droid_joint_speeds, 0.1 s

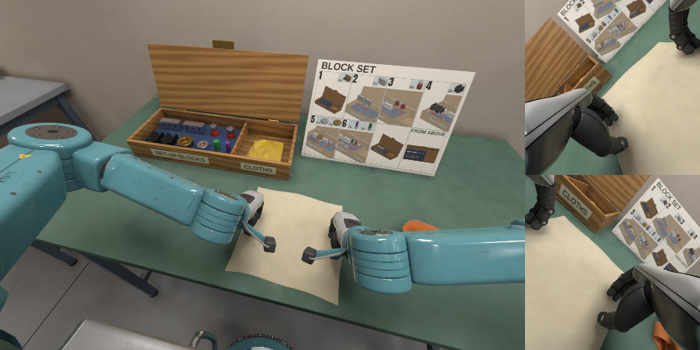R joints 80 35 -102 135 -151 96 -73, 386 -105 18, 0 1 -100, 100 -7 0, 33, tips 15 23 124, 21 71 125, 4 71 125. L joints 83 35 -104 132 29 -87 99, 400 96 19, 0 0 -100, -100 7 0, 34, tips 15 -22 124, 21 -72 126, 4 -72 125. Torso joints 298. Base. Head 12 48. Camera 149 17 492, 66 14 -74, 21 -98 0

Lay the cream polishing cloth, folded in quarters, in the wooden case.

[-0.02, 0.00, -0.02, -0.02, -0.04, -0.02, 0.00, 0.65, 0.000, 0.000, 0.000, 0.000, 0.000, 0.000, 0.000, 0.000, 0.000, -0.03, 0.00, -0.01, -0.02, -0.03, 0.01, 0.00, 0.64, 0.000, 0.000, 0.000, 0.000, 0.000, 0.000, 0.000, 0.000, 0.000, 0.000, 0.000, 0.000, 0.00, 0.00, 0.00]
